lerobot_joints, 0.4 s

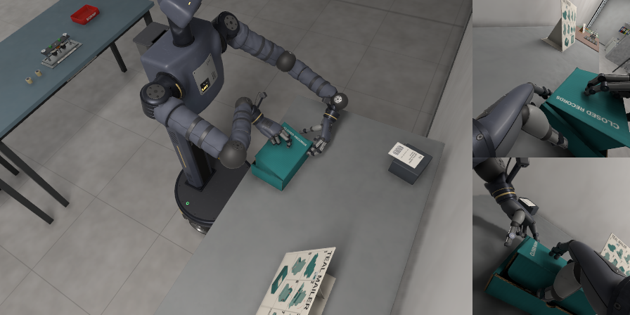R joints 75 8 -113 119 17 -107 124, 427 29 101, 32 1 -95, 94 -12 32, 73, tips 15 3 125, 24 92 125, 6 92 125, -10 41 66, -21 39 60. L joints 44 28 -46 62 105 -77 -13, 516 102 62, -66 -49 -56, -68 72 17, 94, tips 15 7 124, 24 -101 126, 6 -101 126, -10 -40 66, -22 -39 59. Torso joints 749. Base. Camera 805 -760 1255, -36 45 -82, 86 51 -10
{"right_j1.pos": 74.8, "right_j2.pos": 7.5, "right_j3.pos": -113.4, "right_j4.pos": 118.6, "right_j5.pos": 16.8, "right_j6.pos": -106.6, "right_j7.pos": 123.9, "right_grip.pos": 76, "right_thumb_x.pos": 15.0, "right_thumb_y.pos": 3.5, "right_thumb_z.pos": 124.9, "right_index_x.pos": 23.7, "right_index_y.pos": 91.7, "right_index_z.pos": 125.4, "right_middle_x.pos": 6.2, "right_middle_y.pos": 91.9, "right_middle_z.pos": 125.1, "right_ring_x.pos": -9.9, "right_ring_y.pos": 40.7, "right_ring_z.pos": 66.4, "right_little_x.pos": -21.1, "right_little_y.pos": 39.3, "right_little_z.pos": 59.6, "left_j1.pos": 43.6, "left_j2.pos": 28.4, "left_j3.pos": -46.3, "left_j4.pos": 61.6, "left_j5.pos": 104.7, "left_j6.pos": -77.4, "left_j7.pos": -13.0, "left_grip.pos": 97, "left_thumb_x.pos": 15.0, "left_thumb_y.pos": 7.5, "left_thumb_z.pos": 124.4, "left_index_x.pos": 23.9, "left_index_y.pos": -101.3, "left_index_z.pos": 125.8, "left_middle_x.pos": 6.2, "left_middle_y.pos": -100.9, "left_middle_z.pos": 125.5, "left_ring_x.pos": -10.0, "left_ring_y.pos": -40.1, "left_ring_z.pos": 65.6, "left_little_x.pos": -21.6, "left_little_y.pos": -39.0, "left_little_z.pos": 59.2, "t1.pos": 748.7, "forward.pos": 0.0, "left.pos": 0.0, "turn_left.pos": 0.0}

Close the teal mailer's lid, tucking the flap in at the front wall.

{"right_j1.pos": 75.0, "right_j2.pos": 10.9, "right_j3.pos": -108.5, "right_j4.pos": 119.6, "right_j5.pos": 23.9, "right_j6.pos": -102.7, "right_j7.pos": 120.6, "right_grip.pos": 64, "right_thumb_x.pos": 16.9, "right_thumb_y.pos": 7.3, "right_thumb_z.pos": 125.0, "right_index_x.pos": 23.6, "right_index_y.pos": 91.7, "right_index_z.pos": 125.4, "right_middle_x.pos": 6.2, "right_middle_y.pos": 91.7, "right_middle_z.pos": 125.1, "right_ring_x.pos": -10.0, "right_ring_y.pos": 40.3, "right_ring_z.pos": 65.8, "right_little_x.pos": -20.8, "right_little_y.pos": 39.3, "right_little_z.pos": 59.6, "left_j1.pos": 43.6, "left_j2.pos": 28.3, "left_j3.pos": -46.4, "left_j4.pos": 61.5, "left_j5.pos": 104.7, "left_j6.pos": -77.6, "left_j7.pos": -13.1, "left_grip.pos": 94, "left_thumb_x.pos": 15.0, "left_thumb_y.pos": 7.7, "left_thumb_z.pos": 124.7, "left_index_x.pos": 24.0, "left_index_y.pos": -96.5, "left_index_z.pos": 126.0, "left_middle_x.pos": 6.1, "left_middle_y.pos": -100.7, "left_middle_z.pos": 125.4, "left_ring_x.pos": -10.1, "left_ring_y.pos": -40.8, "left_ring_z.pos": 65.1, "left_little_x.pos": -21.4, "left_little_y.pos": -39.1, "left_little_z.pos": 59.3, "t1.pos": 748.5, "forward.pos": 0.1, "left.pos": 0.0, "turn_left.pos": 0.0}
